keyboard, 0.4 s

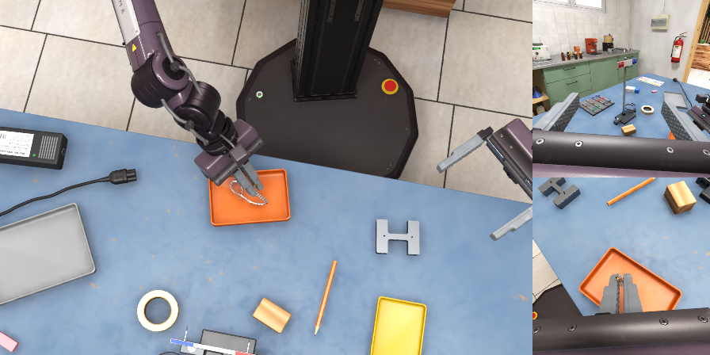R -18 1253 329, 43 79 -44, -71 0 -70, 5. L 296 976 240, -83 7 -55, -55 7 83, 110. Camera 1328, 0 96 27, 100 0 0

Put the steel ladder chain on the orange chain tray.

R> d8 f38 x5
